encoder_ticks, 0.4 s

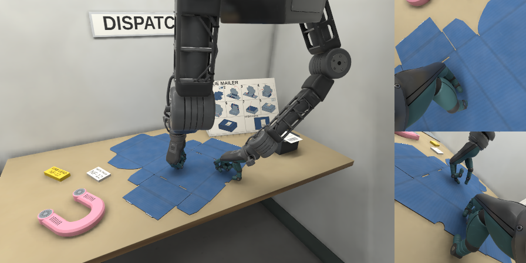R joints -31 11 -48 77 -83 -43 105, 124 -49 2, 12 0 -99, 99 2 12, 30, tips 16 15 108, 16 77 107, 6 43 74, -10 40 66. L joints -1 5 -43 73 3 -69 133, 314 9 23, 2 -60 -80, 0 -80 60, 11, tips 15 -27 124, 16 -62 124, 6 -43 75, -10 -40 67. Torso joints 625. Base. Camera -262 647 577, 55 -72 -43, -79 -61 0
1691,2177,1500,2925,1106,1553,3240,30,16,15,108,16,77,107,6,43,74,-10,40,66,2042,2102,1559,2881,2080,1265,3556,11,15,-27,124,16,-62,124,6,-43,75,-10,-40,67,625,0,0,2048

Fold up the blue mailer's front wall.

1689,2180,1508,2951,1120,1555,3215,15,16,21,104,16,77,107,6,43,74,-10,40,66,2049,2095,1559,2850,2085,1280,3552,29,14,-26,125,13,-100,125,6,-44,74,-10,-40,67,624,0,0,2048
